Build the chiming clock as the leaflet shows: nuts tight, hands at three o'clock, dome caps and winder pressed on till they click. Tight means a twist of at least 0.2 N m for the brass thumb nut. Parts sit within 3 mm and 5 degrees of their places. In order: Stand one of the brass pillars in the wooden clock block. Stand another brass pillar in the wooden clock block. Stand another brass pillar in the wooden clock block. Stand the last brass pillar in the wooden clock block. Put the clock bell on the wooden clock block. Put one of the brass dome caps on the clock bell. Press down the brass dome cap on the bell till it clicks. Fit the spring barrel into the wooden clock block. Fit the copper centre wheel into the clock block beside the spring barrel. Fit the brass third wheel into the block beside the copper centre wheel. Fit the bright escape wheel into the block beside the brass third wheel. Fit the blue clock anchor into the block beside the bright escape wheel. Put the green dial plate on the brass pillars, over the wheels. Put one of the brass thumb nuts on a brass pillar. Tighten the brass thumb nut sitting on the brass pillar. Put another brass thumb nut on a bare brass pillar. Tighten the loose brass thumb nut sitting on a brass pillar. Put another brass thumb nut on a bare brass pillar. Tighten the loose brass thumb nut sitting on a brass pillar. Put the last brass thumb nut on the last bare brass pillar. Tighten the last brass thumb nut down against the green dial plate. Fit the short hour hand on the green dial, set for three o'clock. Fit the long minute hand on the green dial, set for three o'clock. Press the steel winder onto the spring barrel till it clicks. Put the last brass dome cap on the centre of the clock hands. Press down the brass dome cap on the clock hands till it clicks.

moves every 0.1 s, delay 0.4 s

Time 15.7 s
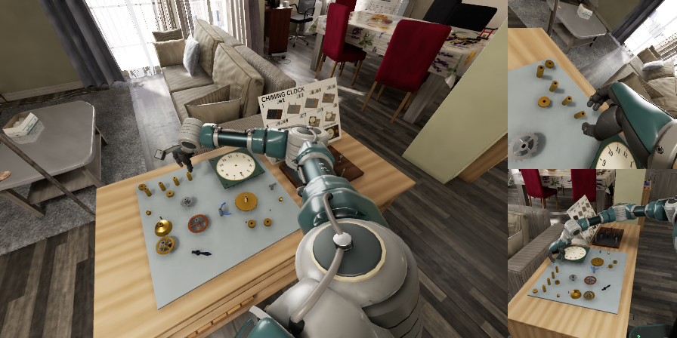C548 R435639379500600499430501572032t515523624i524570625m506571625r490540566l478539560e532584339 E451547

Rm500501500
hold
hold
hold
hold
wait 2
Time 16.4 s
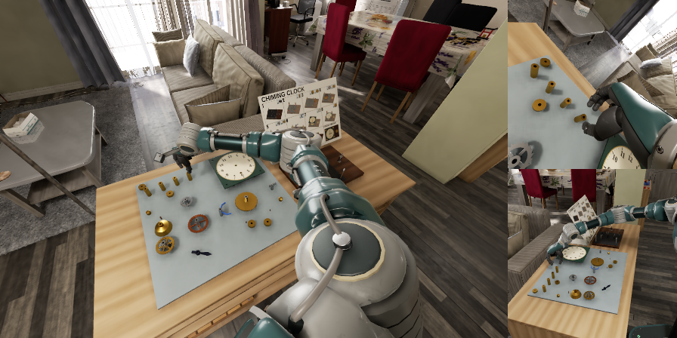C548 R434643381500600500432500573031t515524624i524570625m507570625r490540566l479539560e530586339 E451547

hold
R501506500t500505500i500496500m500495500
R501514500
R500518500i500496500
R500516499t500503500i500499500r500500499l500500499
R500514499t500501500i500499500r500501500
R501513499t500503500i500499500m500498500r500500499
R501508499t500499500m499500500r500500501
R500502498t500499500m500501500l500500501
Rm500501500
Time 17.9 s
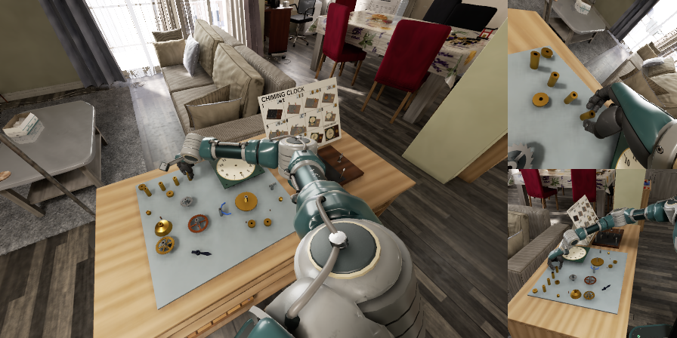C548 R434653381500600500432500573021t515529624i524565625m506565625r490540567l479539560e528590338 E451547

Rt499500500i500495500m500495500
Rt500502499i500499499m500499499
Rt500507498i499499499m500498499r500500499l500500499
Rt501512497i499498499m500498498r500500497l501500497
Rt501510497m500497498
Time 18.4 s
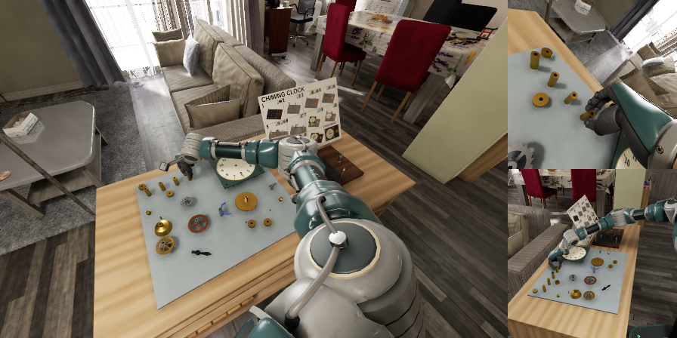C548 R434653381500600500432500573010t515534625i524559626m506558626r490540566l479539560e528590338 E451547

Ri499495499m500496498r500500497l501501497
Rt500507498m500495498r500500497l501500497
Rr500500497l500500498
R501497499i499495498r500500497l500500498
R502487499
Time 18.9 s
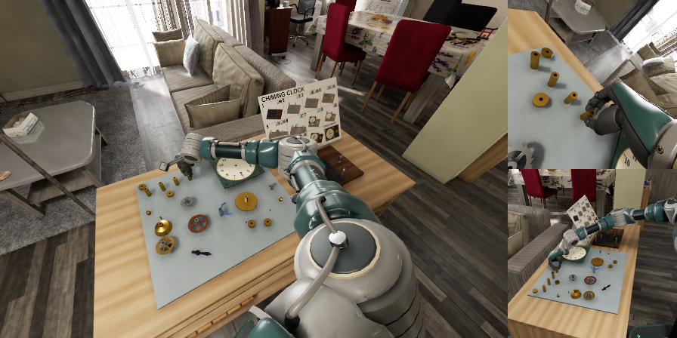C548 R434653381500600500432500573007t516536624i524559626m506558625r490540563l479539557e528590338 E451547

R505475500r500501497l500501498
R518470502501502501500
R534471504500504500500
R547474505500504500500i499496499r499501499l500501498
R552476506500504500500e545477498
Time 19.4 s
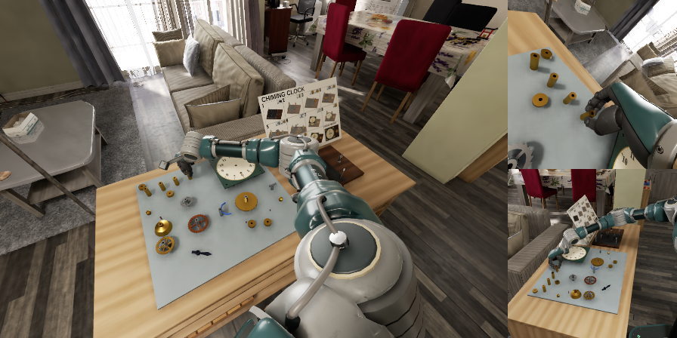C548 R434651381500600500432500573007t515535624i524558625m507557625r490540559l479540554e529590338 E451547

R555481506500505500500e546475495
R555485507499506500500r500502499
R557492506499506500500
R557495507500505500500
R558497507500505499500
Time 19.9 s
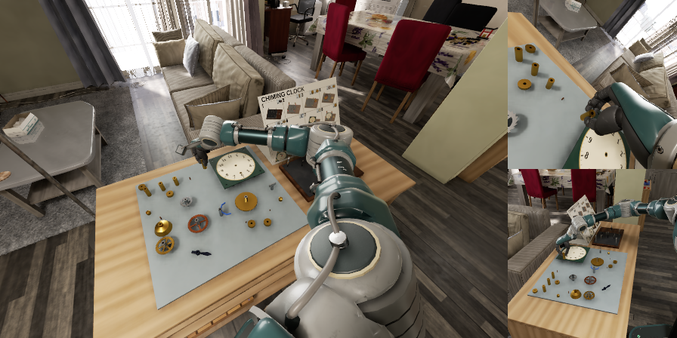C548 R454636384500600501436499577007t515535624i524558625m507557625r490541557l478542551e546581338 E451547

R558497507499505499500
R558497506499506500500
R558496506500506500500
R558495507500506500500
R557494507500505500500
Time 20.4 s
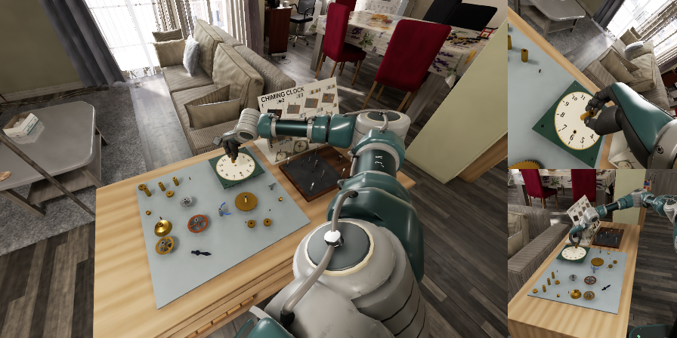C548 R483633388500600501444499583007t515535624i524558625m507557625r490543556l478542551e568569332 E451547

R557492507500505500500
R557491506500505499500
R556491506500506499500
R551493506500505500500e512485484
R536502504500503500500e507495491
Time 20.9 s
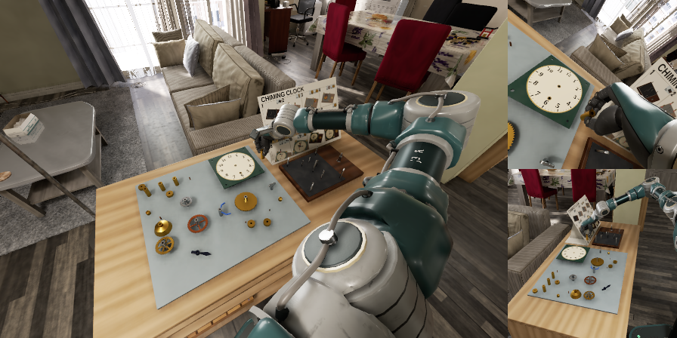C548 R512631392500600500452500588007t515535624i524558625m507557625r490543556l478542551e582554322 E451547

R520512502500502500500e501501499
R507513499
hold
hold
hold
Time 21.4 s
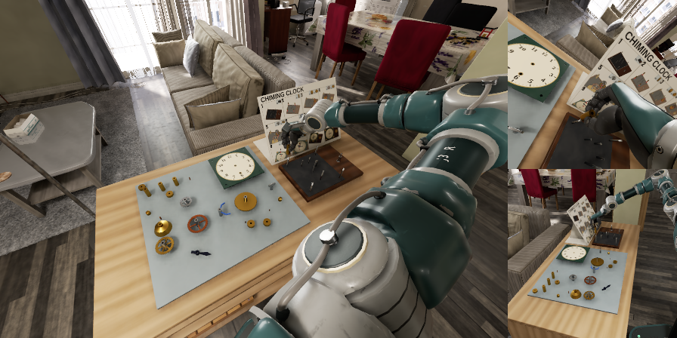C548 R536630395500600500459500591007t515535624i524558625m507557625r490543556l478542551e589544313 E451547

hold
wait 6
R499501498501500503500m499497499
R499503498502500504500
R500502498502500503500
R500501498
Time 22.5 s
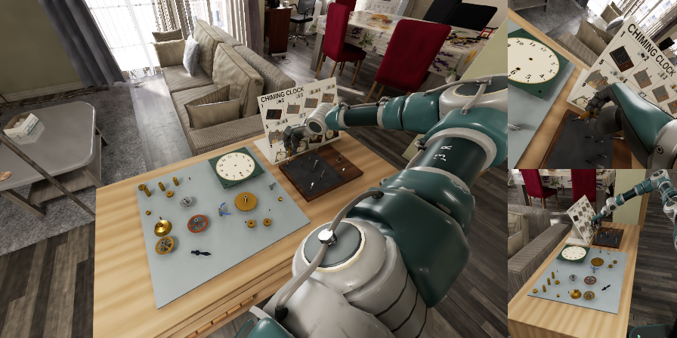C548 R537632395500600500460500592007t515535624i524558625m507557625r490543556l478542551e589544314 E451547

R500503498
R499505498
R499504499
R499501499
hold
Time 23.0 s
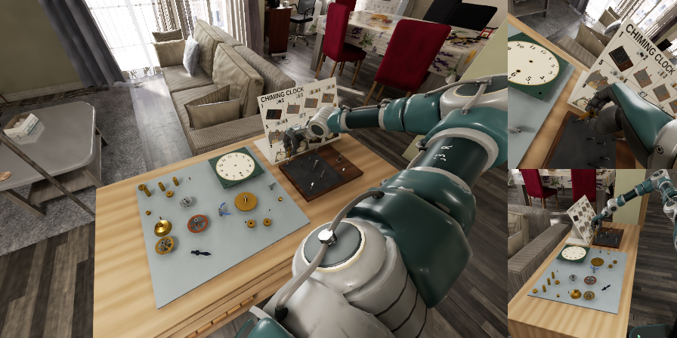C548 R537633395496600502460497591007t515535624i524558625m506557625r490543556l478542551e589544313 E451547

hold
R500508498
R500517498
R499523498
R499523498t499508498
R499521498
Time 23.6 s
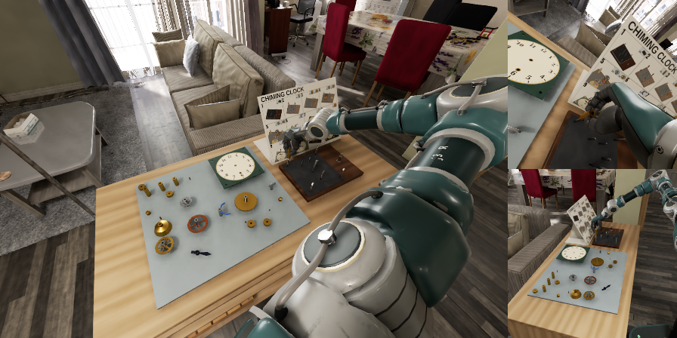C548 R537635396496600502460497592007t515535624i524558625m506557625r490543556l478542551e589544314 E451547

R499519498
R499511498
hold
hold
hold
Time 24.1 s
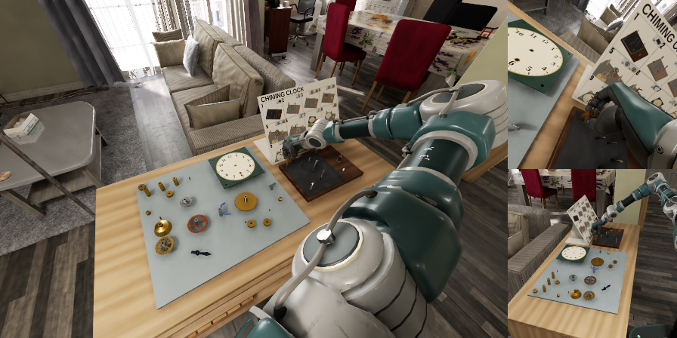C548 R537644395496600502460497592007t515535624i524558625m506557625r490543556l478542551e586549317 E451547

Rt500506498i500497499m500497499
Rt500502500i500499500m500499500
Rt500499500i500501500m500501500
Rt500499500i500502500m500501500
Rt500498500i500502500m500502500
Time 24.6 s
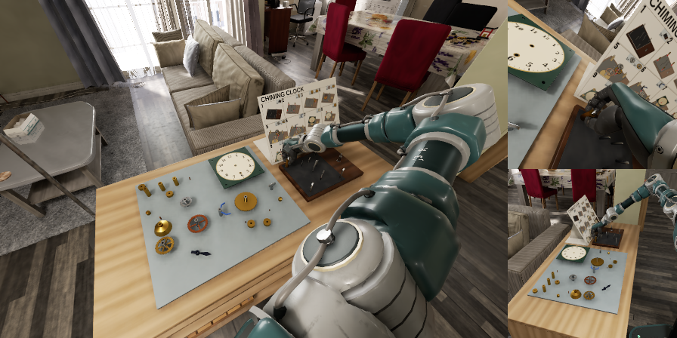C548 R537648396496600502460497592007t514535624i523558625m506557625r490543556l478542551e585550318 E451547

Rt500498500i500503500m500503500
Rt500495500i500505500m500506500r500499501l500499501
Rt500494500i500505500m500506500r500499502
Rt501496500r500498506l501498505
Rr500499504l501499504
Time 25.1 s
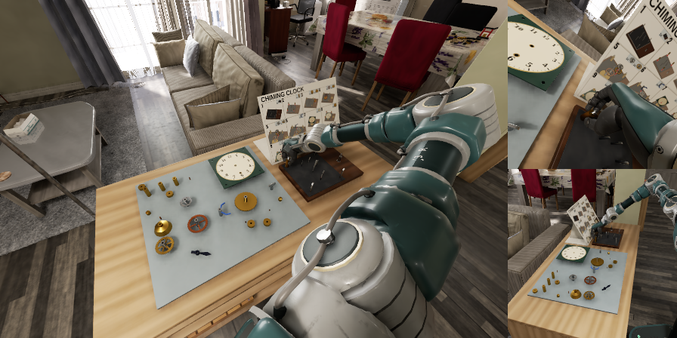C548 R537648396496600502460497592011t514533625i524560626m506559626r490543556l478542551e585550318 E451547

hold
Rr500498503l500500502
Rr500498503
Rr500499503l500500502
Rl500500502
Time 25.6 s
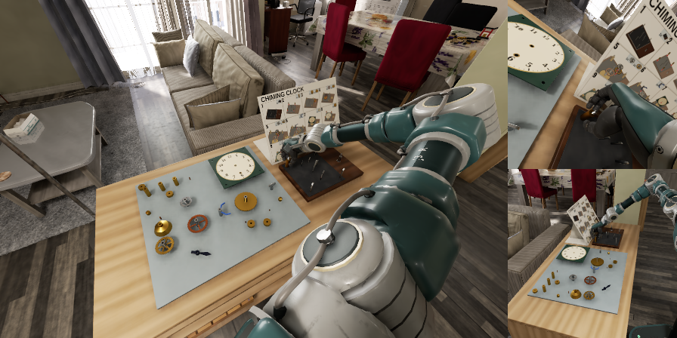C548 R537648396496600502460497592023t515528625i524566626m506566626r490541560l478540554e585550318 E451547

Rr500501501
Rr500501501l500500502
R499498498r500501501l501500501
R499488498
R496477497t500498500i500502500m501502500
R484474495500499500500t500496500i500504500m501504500
R468480492500497500500
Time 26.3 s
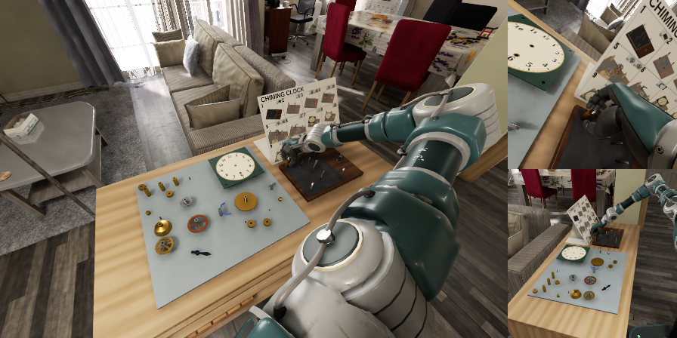C548 R537648396496600502460497592023t515528625i524566626m506566626r490540565l478539559e585550318 E451547

R454490490500495500500
R446497489500494499500
R442500488500494499500
R441499488500494500500
R442499488500494500500
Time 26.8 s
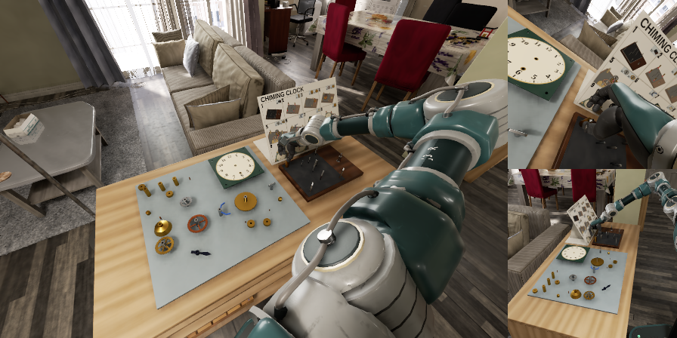C548 R531639395496600502458497591030t515524625i524569626m507569626r490540566l479539559e587548317 E451547

R443499488500494499500
R443499488500494499500
R442499488500494500500
R443499488501494500500
R443499488501494500500e464522517
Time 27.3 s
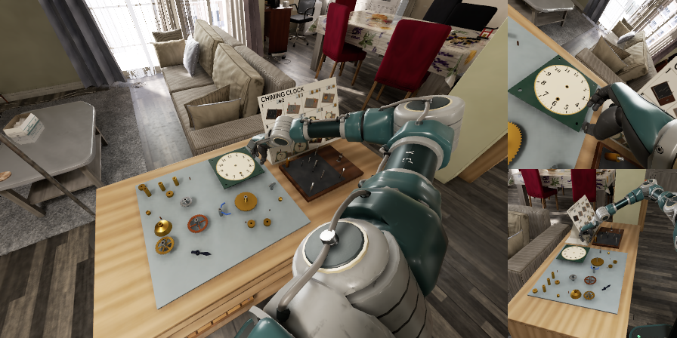C548 R506639390497600501450497586031t515524625i524570626m507570626r490540566l479539559e579558325 E451547

R443499488500494499500
R443499489500494499500
R443499488500494499500
R443499488500495500500
R443499488500495500500
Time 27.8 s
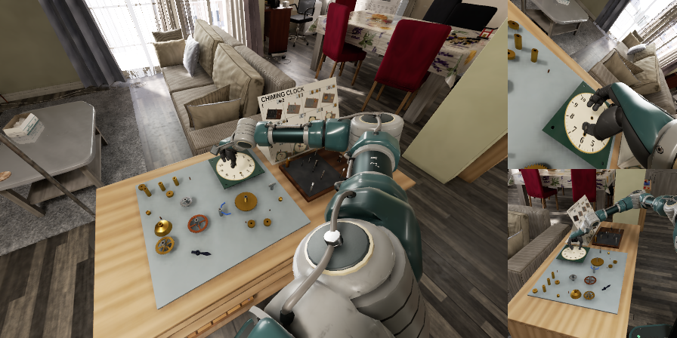C548 R474639384498600501440498580031t515524625i524570626m507570626r490540566l479539559e564571333 E451547

R443500488501494500500
R444500488501494500500
R448501488500494500500e452508500
R462507491500496500500e463504499
R477512494501498500500e477506497
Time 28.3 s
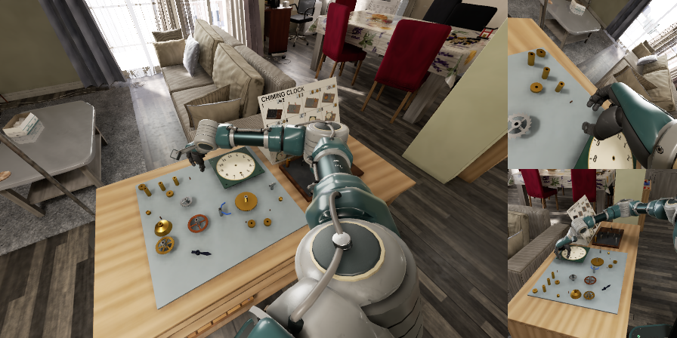C548 R445639379499600500433500574031t515524625i524570626m507570626r490540566l479539559e541581339 E451547

R491510497501499500500
hold
hold
hold
hold
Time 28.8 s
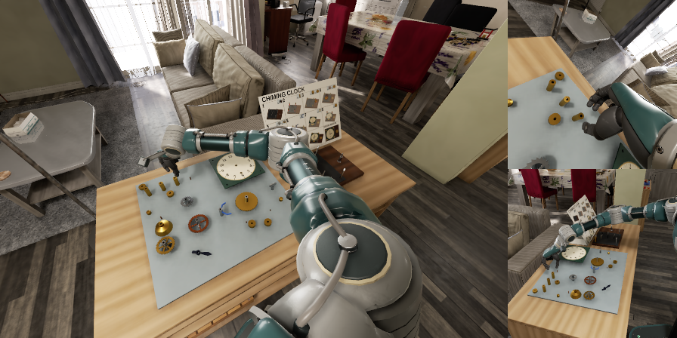C548 R423641375500600500427500568031t515524625i524570626m507570626r490540566l479539559e522585339 E451547

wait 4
R501499499
hold
hold
R500499499
hold
R500501499t500505500i500496500m500496500
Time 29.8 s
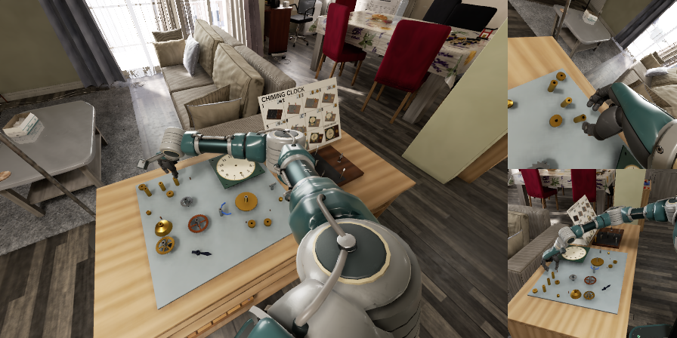C548 R422643374500600500426500568031t515524625i524570626m507570626r490540566l479539559e521586339 E451547

R500507498t500506499i500497499m500497499
R500514498t501510498i499495499m500495498r500500498l500500498
R500517498t500502500i500499500m500498500r500500501l500499500
R500516499t500504499i500498500m500497500r500500499l500500499
R501515499t500505498i500497499m500497499r500500497l500500497
R500513499t500498500i500499500m499500500r500500501l500500501
R500508498m500502501l500500502
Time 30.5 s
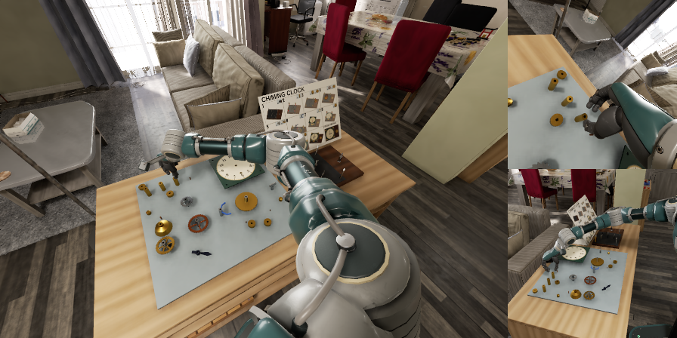C548 R422645375500600500426500568023t515528624i524567625m507567625r490540566l479539559e520587339 E451547

Rm500502501r500500502l500500502
Rl500500501
Rt500501501i500498500m500497500
Rt500504501i500496500m500495500
Ri500496500m500495500
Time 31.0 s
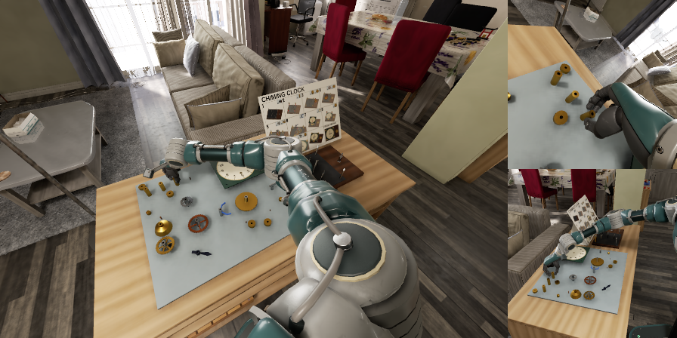C548 R422653375500600500426500568016t515532623i524564625m506564625r490540565l479539558e519590337 E451547

Rt500506500i500496500m500495500
Rt500506500i500496500m500495500
Rt500502500i500495500m500494500
Rt500503499i500499500m500498499
Rt500508497i499499499m500498498l500500499
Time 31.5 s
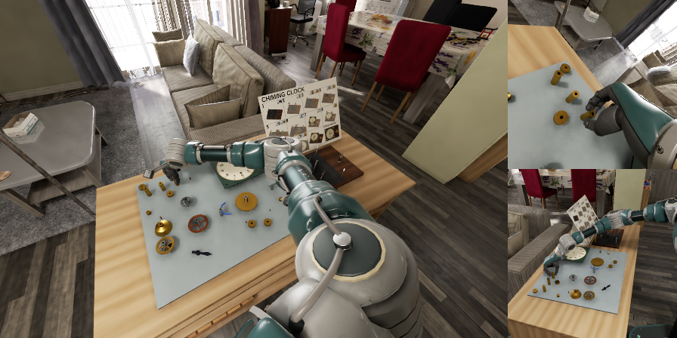C548 R422653375500600500426500568012t515533625i524561625m506560625r490540566l478539560e519590337 E451547

Rt501513496i499498499m500497498r500500497l501500497
Rt500511497m500495498
Rt500509497i499495498r500500497l501501497
Rm499494497r500500497l501501497
Rr500500497
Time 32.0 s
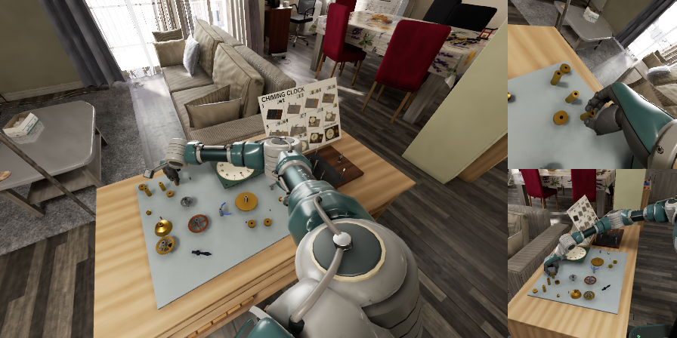C548 R422653375500600500426500568008t516535625i524559625m507558626r490540566l478539559e519590337 E451547

R500497499i499496499r500500497l500500498
R501487499
R505476500m500496498r500501497l500500498
R517471503500503500500
R530472507500505500500
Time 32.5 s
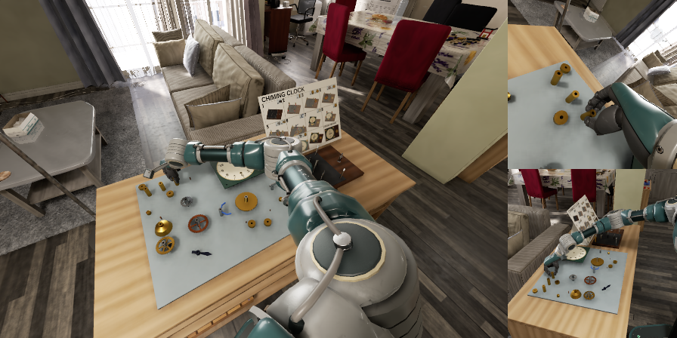C548 R422653375500600500426500568007t516536624i524558625m506557625r491540560l479540554e519590337 E451547

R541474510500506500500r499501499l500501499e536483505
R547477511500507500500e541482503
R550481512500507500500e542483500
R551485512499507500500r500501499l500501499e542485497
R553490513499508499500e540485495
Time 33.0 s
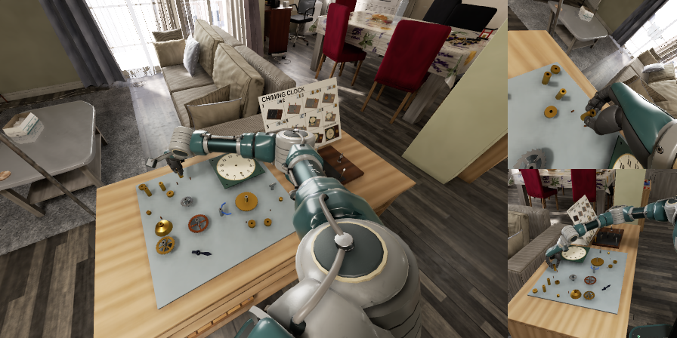C548 R430642377500600501430499571007t516536624i523559625m506558625r491541557l479540552e526586339 E451547

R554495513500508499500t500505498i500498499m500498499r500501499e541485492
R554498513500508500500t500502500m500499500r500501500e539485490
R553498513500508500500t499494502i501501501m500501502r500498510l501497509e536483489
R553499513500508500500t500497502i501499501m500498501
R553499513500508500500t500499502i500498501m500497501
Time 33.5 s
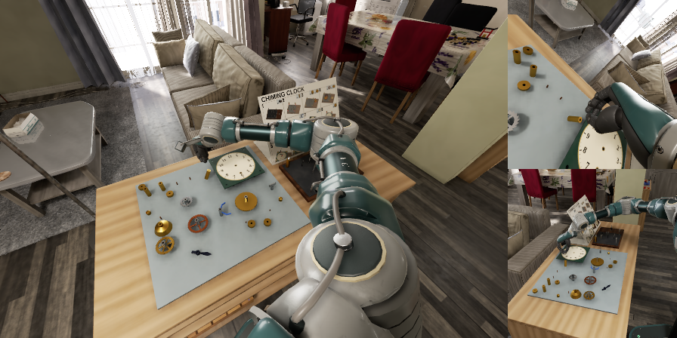C548 R456634384500600500440500580000t516543622i523555624m506554623r490542556l478542551e548577339 E451547

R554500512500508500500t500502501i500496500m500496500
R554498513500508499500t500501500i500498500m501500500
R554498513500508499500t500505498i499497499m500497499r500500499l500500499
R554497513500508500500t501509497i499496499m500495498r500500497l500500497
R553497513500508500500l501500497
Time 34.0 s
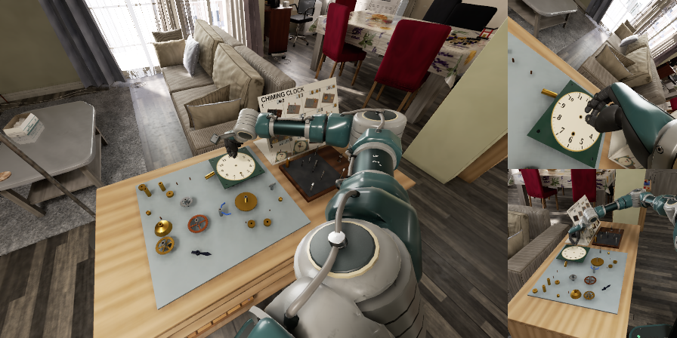C548 R483634391499600501451499587000t515540624i524555625m506552625r490540566l479539560e566569333 E451547

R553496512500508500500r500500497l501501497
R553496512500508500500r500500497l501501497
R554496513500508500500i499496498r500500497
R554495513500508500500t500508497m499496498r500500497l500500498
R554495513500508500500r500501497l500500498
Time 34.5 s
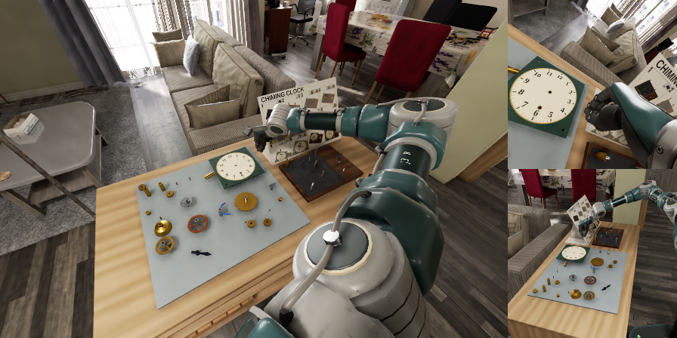C548 R508633397500600501463499593000t515543624i524552625m507550625r490540563l479539557e579558325 E451547

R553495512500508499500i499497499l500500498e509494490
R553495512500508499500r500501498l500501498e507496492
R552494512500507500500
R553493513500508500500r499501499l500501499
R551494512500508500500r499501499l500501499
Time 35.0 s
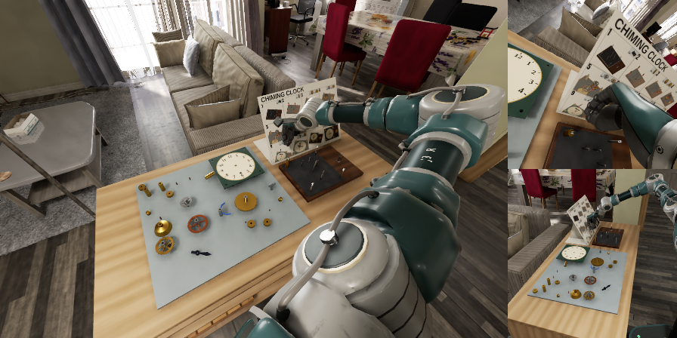C548 R535631404500600500476500597000t515543624i524551625m506550625r490540559l479540553e586550318 E451547

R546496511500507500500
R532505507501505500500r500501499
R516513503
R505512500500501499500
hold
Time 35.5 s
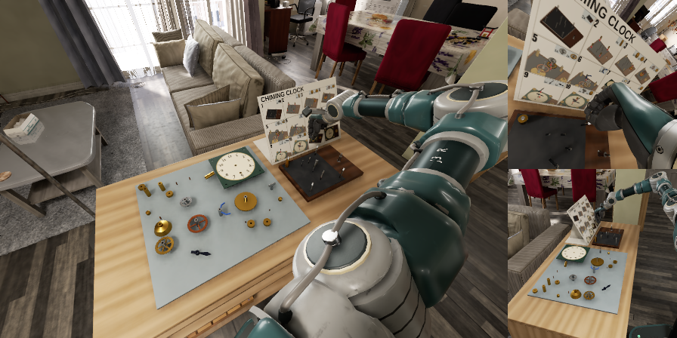C548 R565628412500600500491500600000t515543624i523552625m506550625r490542556l478541551e588547315 E451547

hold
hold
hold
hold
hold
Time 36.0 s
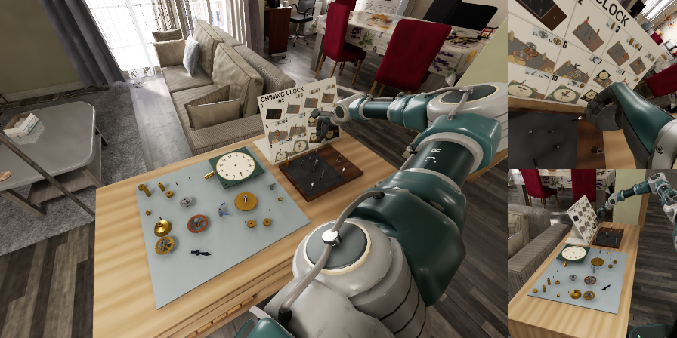C548 R571632414500600500495500600000t515543624i523552625m506550625r490543556l478542551e588548316 E451547

hold
hold
R498500498
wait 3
Rt501505498i500499500
Rt500493502i502513503m499491491
Rt500476504i500531504m498486474r500499502l500500501
Rt497456501i494544500m500490460r500499504l501498502
Rt499462499i493535496m501501462r500497507l501499504
Rt501471496i495522495m501505480r500499507l501498506
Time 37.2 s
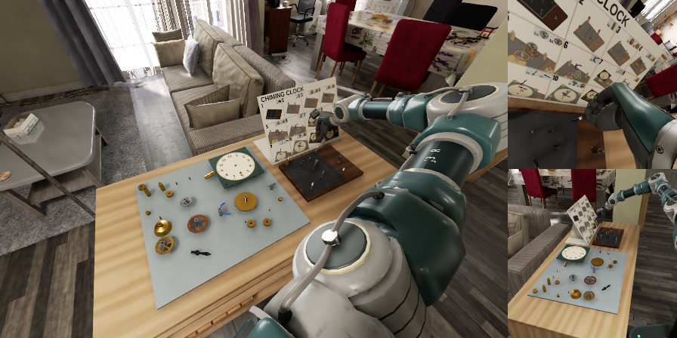C548 R571632414500600500494500600000t515543624i524553626m506550625r490543556l478542551e588548316 E451547

Rt501483496i495512496m501503493l500499505
Rm500502497r500500502l500499504
Ri498503499r500500502
R498499498t500507501i500498500
R490498496501498499500t500513501i500492501
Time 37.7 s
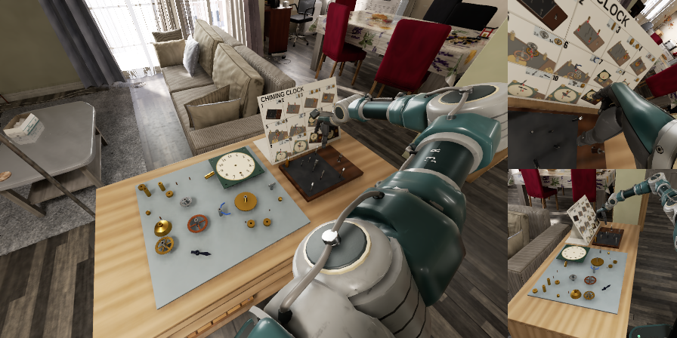C548 R571632414500600500494500600061t515495625i518601626m506541577r490540564l479539556e588548316 E451547

R478497493501496499500t501515500i500487501
R463500489502494498500t500513493i500486495
R452504487503493497500t501514485i500487489
R446506485503491496500t501510484i501488483
R445506485502491496500t501509490i501490488
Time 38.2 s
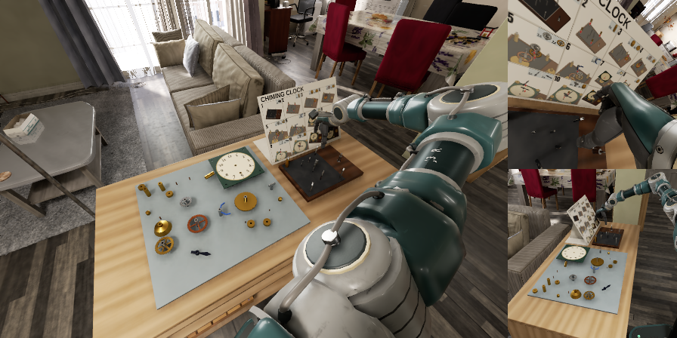C548 R569632413501600501493499600057t515498624i515598625m506543575r490540566l479539559e588548315 E451547

R445507485502491496500t500510496i501490494
R445507485503491496500t500507499i501491499
R445507485503491496500i501495500
R445505485502491496500i500497500
R445505485502491496500i500498500
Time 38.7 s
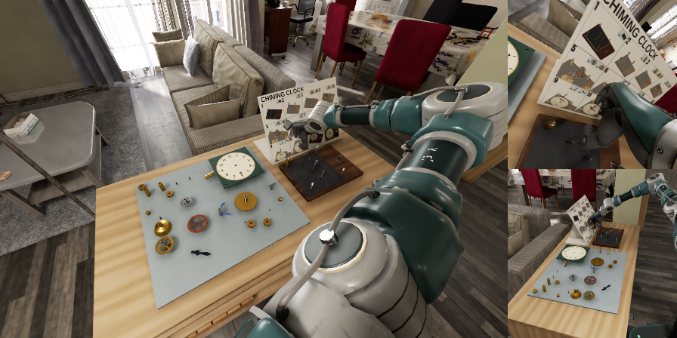C548 R544634407506600505479496598027t517518607i516576608m506543575r490540566l479539559e586549317 E451547

R445504485502491496500t500501500
R445503485502491496500t500500499i500498499
R445502485502491496500t500503499i500496499m501500497r500500497l500501498
R445501485502491495500t500500499i500499500m500501500r500499500l500500501
R445500485502491495500t500503499i500498499m500501499r500500499l501500500e468522517
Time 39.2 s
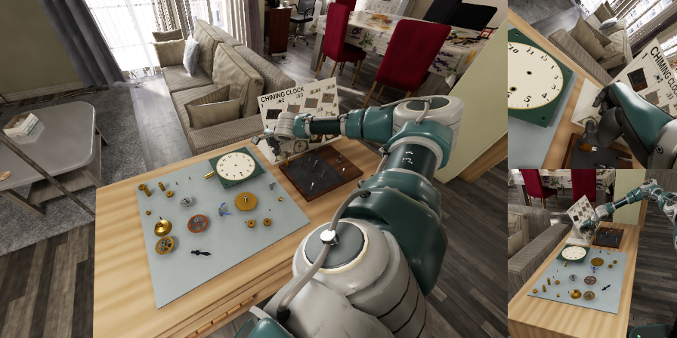C548 R517638400512599511463494593017t517523607i517568608m506543575r490540566l479539559e580557324 E451547

R445501485502491495500t501501500i500502500m500500502r500500501l500500501e466519516
R445503485502491496500m500500501
R446507485501492495500r500500501
R447510486501492495500
R448512486501492495500
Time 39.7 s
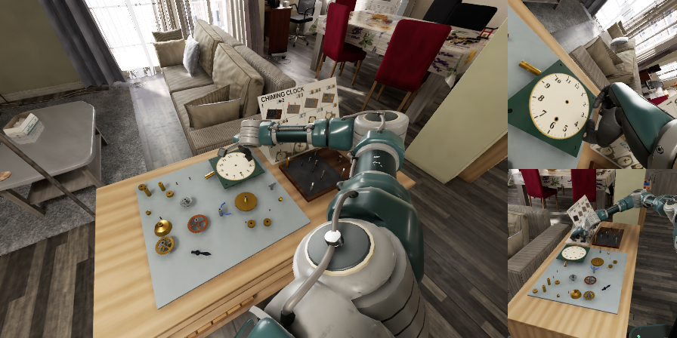C548 R489639394518597516449495586013t517526605i517566607m506544573r490540565l479539559e568569332 E451547

R451514486502492496500
R465517490501494497500
R481518496501496498500
R495513499
R499505499
